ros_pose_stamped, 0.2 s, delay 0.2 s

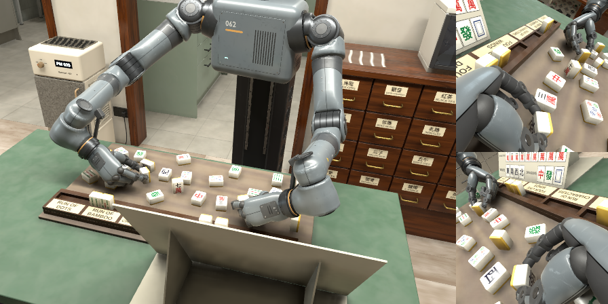R 567 -147 38, -63 51 -58, 71 68 -17, 13, tips 17 25 123, 25 64 125, 6 45 64, -13 42 56. L 562 160 39, -63 -52 -58, -72 67 18, 12, tips 16 -26 123, 25 -66 125, 6 -45 63, -14 -43 56. Base. Camera 1302 377 675, -79 -29 -53, -37 93 5
right_pose: {position: {x: 0.5675, y: -0.1467, z: 0.0380}, orientation: {x: -0.387, y: -0.801, z: -0.106, w: 0.444}}
right_gripper: {position: 0.0131}
right_thumb: {thumb_x: 0.0166, thumb_y: 0.0250, thumb_z: 0.1233}
right_index: {index_x: 0.0251, index_y: 0.0644, index_z: 0.1247}
right_middle: {middle_x: 0.0056, middle_y: 0.0448, middle_z: 0.0636}
right_ring: {ring_x: -0.0135, ring_y: 0.0422, ring_z: 0.0564}
left_pose: {position: {x: 0.5624, y: 0.1601, z: 0.0390}, orientation: {x: 0.394, y: -0.798, z: 0.104, w: 0.444}}
left_gripper: {position: 0.0125}
left_thumb: {thumb_x: 0.0164, thumb_y: -0.0265, thumb_z: 0.1232}
left_index: {index_x: 0.0253, index_y: -0.0661, index_z: 0.1245}
left_middle: {middle_x: 0.0056, middle_y: -0.0448, middle_z: 0.0634}
left_ring: {ring_x: -0.0136, ring_y: -0.0428, ring_z: 0.0563}
base: {forward: 0.0000, left: 0.0000, turn_left: 0.000}

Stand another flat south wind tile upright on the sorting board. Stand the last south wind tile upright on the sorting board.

right_pose: {position: {x: 0.5672, y: -0.1469, z: 0.0386}, orientation: {x: -0.387, y: -0.801, z: -0.106, w: 0.444}}
right_gripper: {position: 0.0177}
right_thumb: {thumb_x: 0.0162, thumb_y: 0.0213, thumb_z: 0.1234}
right_index: {index_x: 0.0251, index_y: 0.0669, index_z: 0.1249}
right_ring: {ring_x: -0.0134, ring_y: 0.0422, ring_z: 0.0563}
left_pose: {position: {x: 0.5626, y: 0.1600, z: 0.0407}, orientation: {x: 0.394, y: -0.798, z: 0.104, w: 0.445}}
left_gripper: {position: 0.0172}
left_thumb: {thumb_x: 0.0159, thumb_y: -0.0226, thumb_z: 0.1233}
left_index: {index_x: 0.0253, index_y: -0.0696, index_z: 0.1247}
left_middle: {middle_x: 0.0056, middle_y: -0.0448, middle_z: 0.0633}
left_ring: {ring_x: -0.0135, ring_y: -0.0428, ring_z: 0.0562}
